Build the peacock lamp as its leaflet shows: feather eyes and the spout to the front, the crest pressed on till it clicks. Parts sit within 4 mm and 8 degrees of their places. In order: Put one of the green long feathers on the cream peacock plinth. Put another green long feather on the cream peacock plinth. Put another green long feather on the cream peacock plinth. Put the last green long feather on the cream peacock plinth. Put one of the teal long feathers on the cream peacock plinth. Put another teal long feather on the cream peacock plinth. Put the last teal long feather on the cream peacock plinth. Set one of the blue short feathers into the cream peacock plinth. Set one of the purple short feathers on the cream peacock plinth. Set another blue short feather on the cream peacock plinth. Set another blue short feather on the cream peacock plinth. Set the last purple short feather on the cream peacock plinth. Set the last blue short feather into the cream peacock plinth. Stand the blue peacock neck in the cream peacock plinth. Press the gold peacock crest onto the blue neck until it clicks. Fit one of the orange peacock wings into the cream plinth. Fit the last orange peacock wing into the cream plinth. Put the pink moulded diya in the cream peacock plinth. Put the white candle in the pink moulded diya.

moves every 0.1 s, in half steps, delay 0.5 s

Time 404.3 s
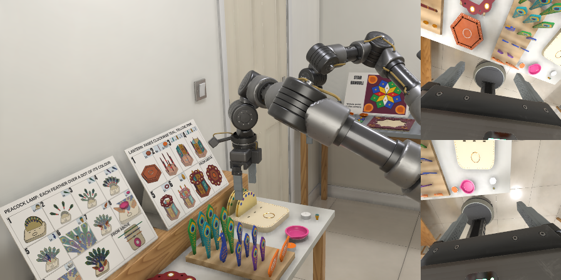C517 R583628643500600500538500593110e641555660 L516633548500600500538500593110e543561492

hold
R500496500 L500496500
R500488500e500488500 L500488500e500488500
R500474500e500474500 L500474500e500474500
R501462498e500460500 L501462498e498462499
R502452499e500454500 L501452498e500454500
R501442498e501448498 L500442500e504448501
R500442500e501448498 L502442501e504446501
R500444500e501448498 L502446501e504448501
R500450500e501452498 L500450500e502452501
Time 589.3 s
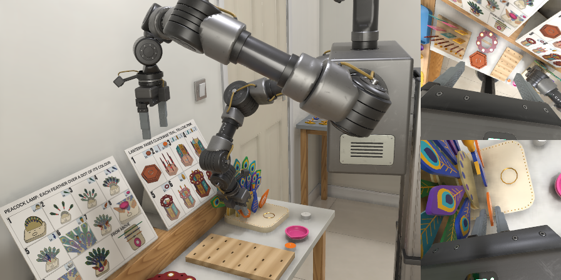C517 R518696640530586541581499441020e521587638 L457588550500600500527500596110e490515498

R504442457496506505500
R536456450493514508500
R568480447493520510500
R587504451490522512540
R600524457490522512540
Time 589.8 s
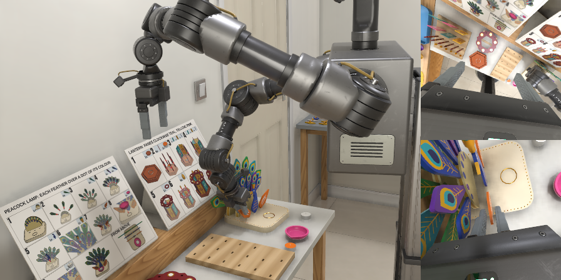C517 R516691638530586541581500441020e520584638 L457587550500600500527500596110e490515498

R601532463488522511540e529534538
R602538463489524509540
R600538465489524509540
R597536462489524509540
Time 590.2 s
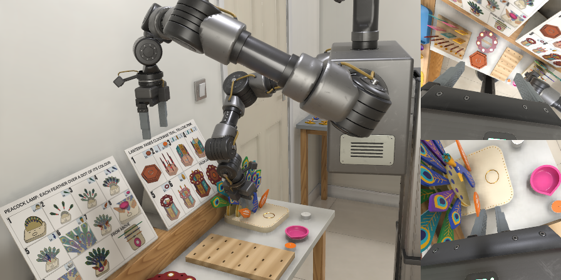C517 R527687628528590533574502433020e522581644 L457587550500600500527500596110e490515498

R586532463489522509535
R570526468490520507500e539552522
R549520477493514504500e539548522
R524510488e528532517
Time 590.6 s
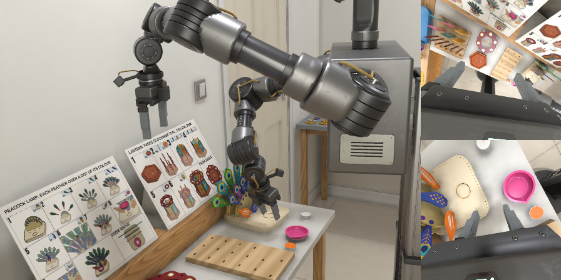C517 R547693620525594523562502422067e528589651 L457588550500600500527500596110e490515498

R510504495e513514506
hold
hold
hold
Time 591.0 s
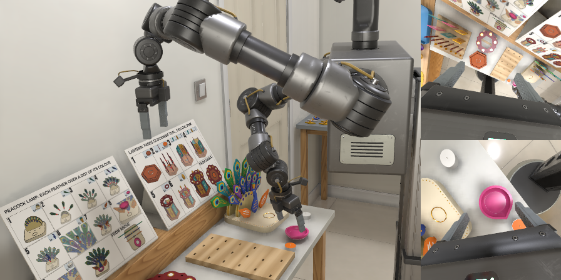C517 R560699614523596514551500414102e535599655 L457587550500600500527500596110e490515498

hold
hold
hold
R505518504499502502500
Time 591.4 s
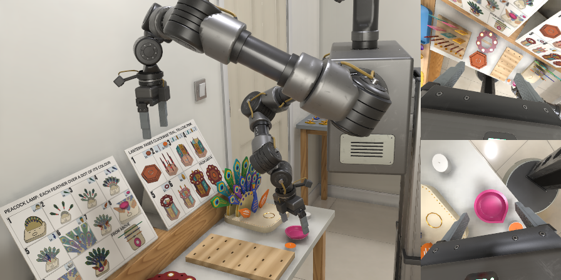C517 R562699614523596513551500414102e537601656 L457588550500600500527500596110e490515498

R511534505501504502500
R512542508502504501500
R509534505
hold
R502506501
hold
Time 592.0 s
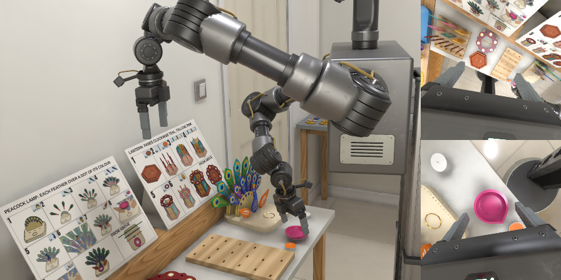C517 R563702614522597513550500413102e538603657 L457588550500600500527500596110e490515498

R500500500500500500460
R500500500500500500460
R500500500500500500460
R500500500500500500460
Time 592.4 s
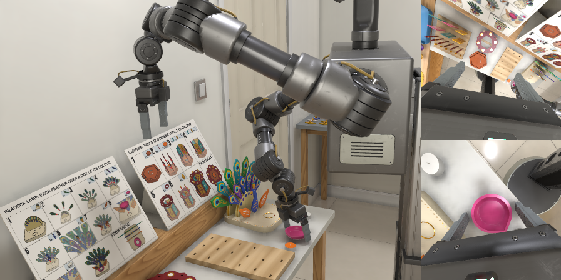C517 R564707615523597513549500413102e540606657 L457587550500600500527500596110e490515498

R501500498500500500490
R501500498500500500490
R501500498500500500490
R500500500
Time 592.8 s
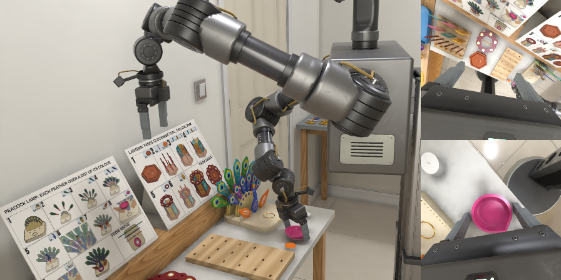C517 R564707615523597513549500413082e540606657 L457587550500600500527500596110e490515498

hold
hold
hold
hold
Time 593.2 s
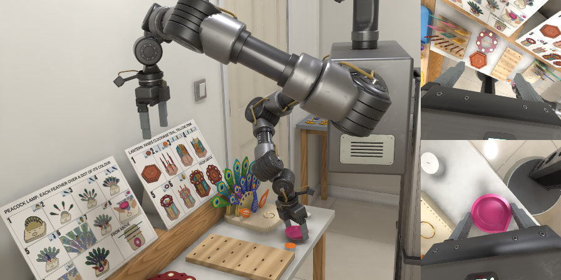C517 R564707615523596513549500413081e540606656 L457587550500600500527500596110e490515498

R499482502498496501500
R497464503498490501500
R493458510498480501500
R491464518498470501500
R484472527495464503500
R481476530495462503500
R480482534497460503500
R480486534497460503500
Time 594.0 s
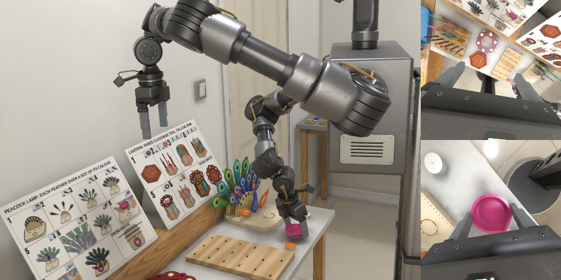C517 R563702615521597513553500415081e539603658 L457587550500600500527500596110e490515498

R480490534497460503500
R478492531499460504500e523492530
R478496531499460502500
R478498531499460502500
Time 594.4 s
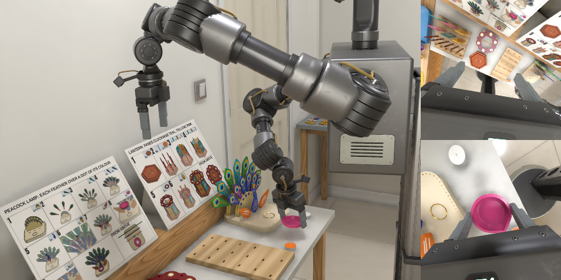C517 R560697620516598515572498430081e539597662 L457587550500600500527500596110e490515498

R478500531499460502500
R481500530501462502500e523496528
R481500530501460502500e533504529
R481500530501460502500
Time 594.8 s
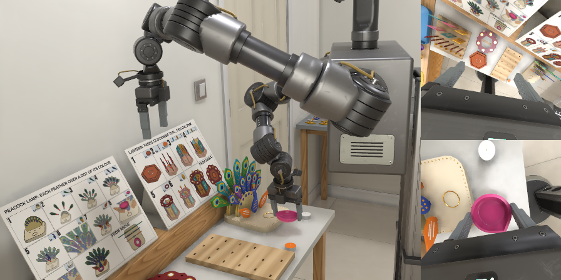C517 R556695627510598517588499452081e543595667 L457587550500600500527500596110e490515498

R481500530501460502500
R481502528504460501500
R481502528504460501500
R481500528504460501500e527496522
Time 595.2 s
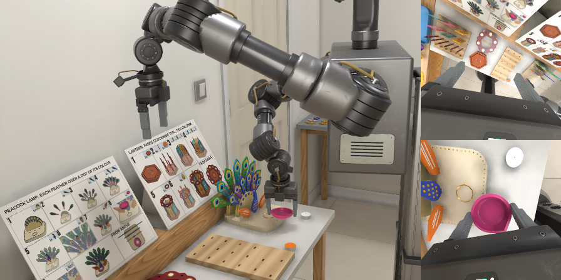C517 R552695633504598519597500477081e547594672 L457588550500600500527500596110e490515498

R481500530504460501500e540502528
R483500530506460502500
R485502529506462502500
R486502525506464502500
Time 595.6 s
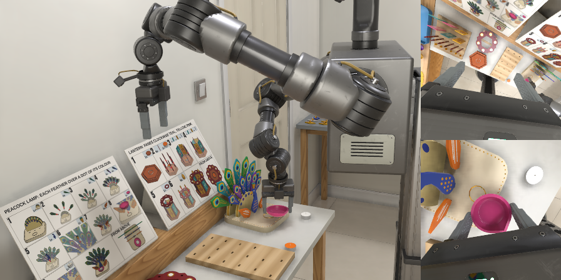C517 R548696639498598521600501505081e551592676 L457587550500600500527500596110e490515498

R487500521504472499500
R490500514504480499500
R494500507502490501500
hold
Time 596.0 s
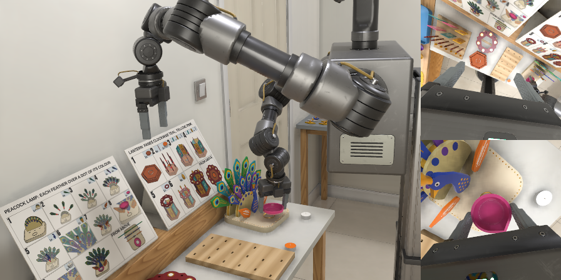C517 R544696645490597522594501534081e557592681 L457587550500600500527500596110e490515498

hold
R502498501
hold
hold
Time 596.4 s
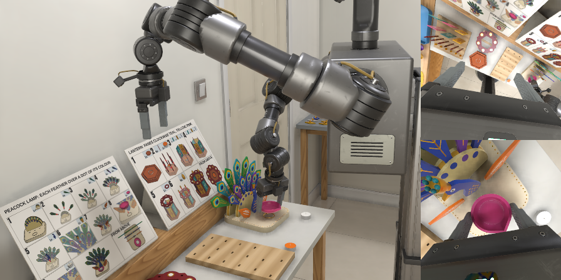C517 R542696648487596523588500547081e559591682 L457587550500600500527500596110e490515498

hold
hold
hold
R499512498501500498500
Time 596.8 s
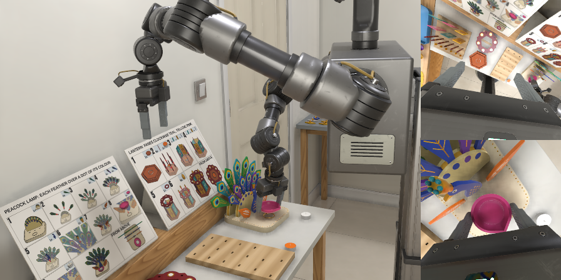C517 R542696648487596523588501548081e560590683 L457587550500600500527500596110e490515498

R499526498
R501530498
R500522500
R500512500
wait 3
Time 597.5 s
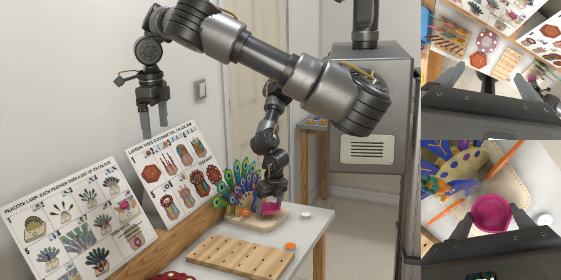C517 R542699648488597523588500548081e559593681 L457587550500600500527500596110e490515498

R502502501500500500514
R502502501500500500511
hold
hold
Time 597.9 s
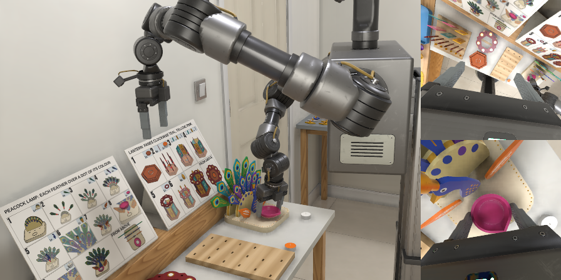C517 R542701648487596523588500548081e560594681 L457587550500600500527500596110e490515498

hold
hold
R507472492500502500500
R520448487500504500466
R552446486500506500500
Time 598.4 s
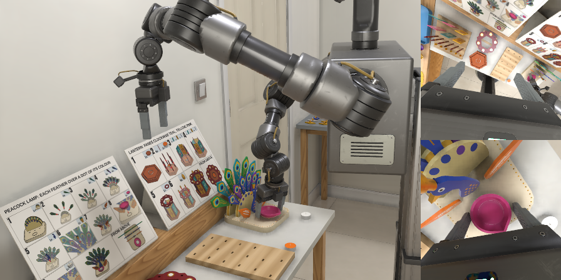C517 R542702648487596523588500548092e560594681 L457587550500600500527500596110e490515498

R585468494500510500500
R608494501500512500500
R613514506500512500500e576534524
R608530509501512498500e593538530
R597536512501512498500e597530526
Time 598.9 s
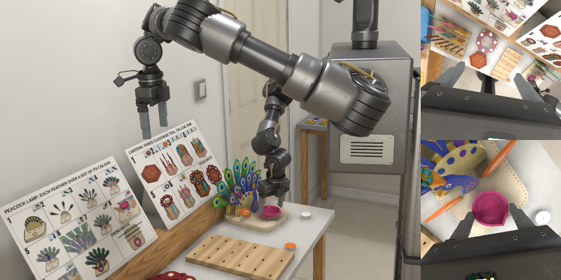C517 R546694646488596523589500546064e559591682 L457588550500600500527500596110e490515498

R572532511500510500500e581514522
R550524508500506500500
R526514503
hold
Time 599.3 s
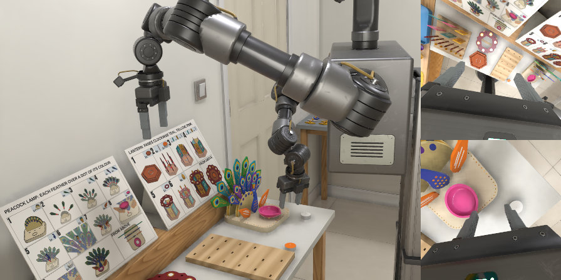C517 R569697647490597524593500538058e573596687 L457587550500600500527500596110e490515498

hold
hold
hold
hold
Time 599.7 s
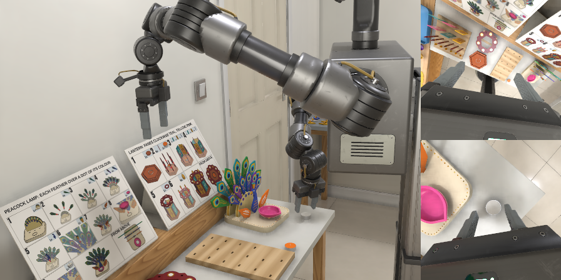C517 R578701649492596525594499534058e584598690 L457587550500600500527500596110e490515498

hold
R499514502
R498530506
R500534508
R498526506
R499514502
hold
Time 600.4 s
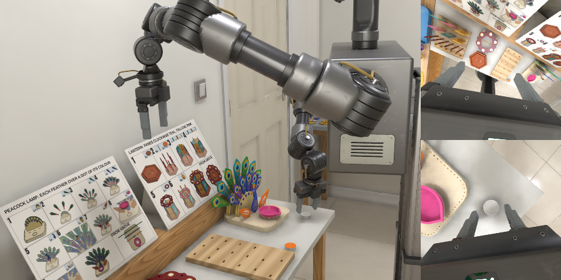C517 R578701649491597525594500534058e585598690 L457587550500600500527500596110e490515498

hold
R500498500499502502460
R500500500499502502460
R500500500500500500460
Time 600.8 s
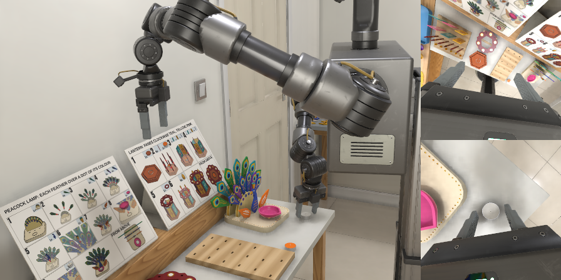C517 R578707650492597525594499534058e586600689 L457587550500600500527500596110e490515498

R500500500500500500460
R498498499500500500463
hold
hold
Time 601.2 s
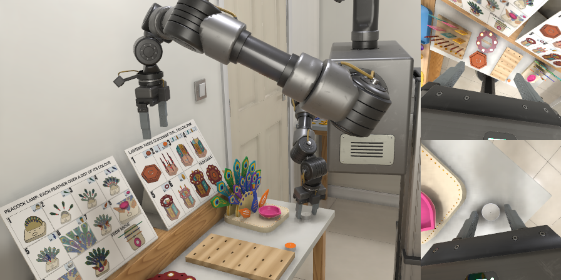C517 R578707650491597525594500534056e587600690 L457587550500600500527500596110e490515498

hold
hold
hold
R496478499
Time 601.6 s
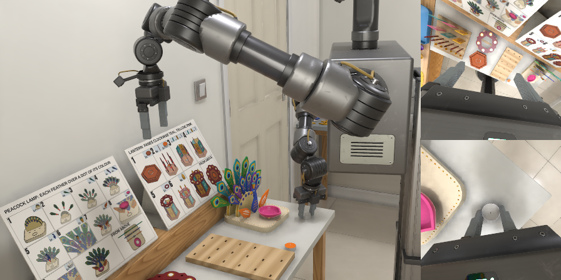C517 R578707650491597525594500534036e587600690 L457587550500600500527500596110e490515498

R486454498
R457440496
R428442496
R404450495e396476478
R391460495501502498500e396472471
R390478497
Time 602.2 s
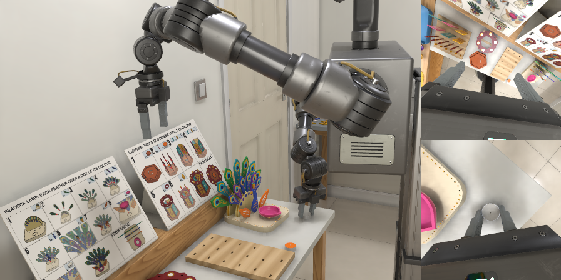C517 R577703650491597524594500534036e586598690 L457587550500600500527500596110e490515498

R399490497
R418496495502502501500
R443496496
R468498495
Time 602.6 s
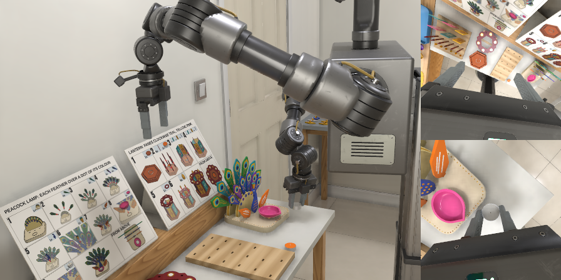C517 R563694649491597524594501534036e570594687 L457587550500600500527500596110e490515498

hold
R498500499
hold
hold
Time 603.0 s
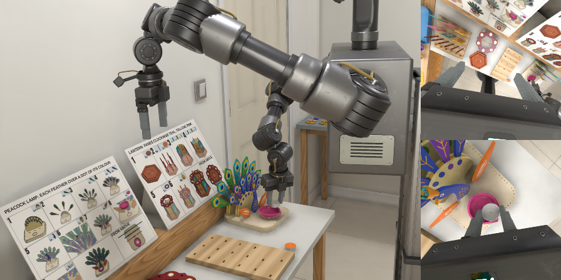C517 R544692648492597525595500532036e559591682 L457587550500600500527500596110e490515498

hold
hold
hold
hold
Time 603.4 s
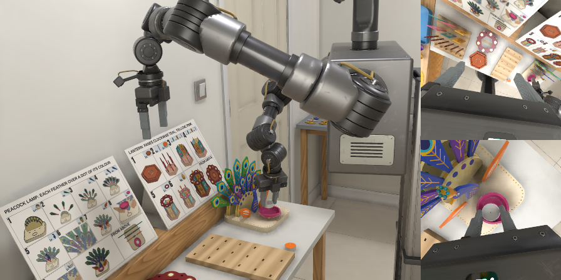C517 R542692648492597525595500532036e559591682 L457587550500600500527500596110e490515498

R502518501
R502536499
R501542498
R500534500
R500518500
hold
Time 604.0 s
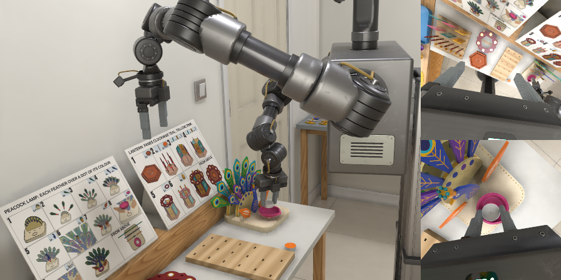C517 R542693648492597525595500532036e559592682 L457587550500600500527500596110e490515498

hold
hold
hold
R500500500500500500515
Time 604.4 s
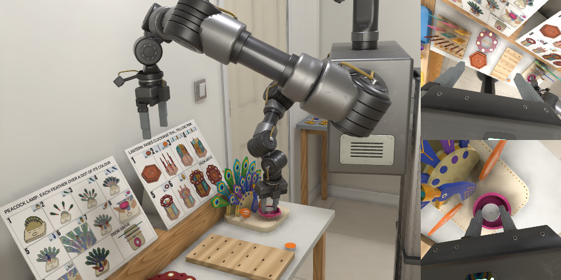C517 R542699648492597525595500532036e560596681 L457587550500600500527500596110e490515498

R500500500500500500505
hold
hold
hold
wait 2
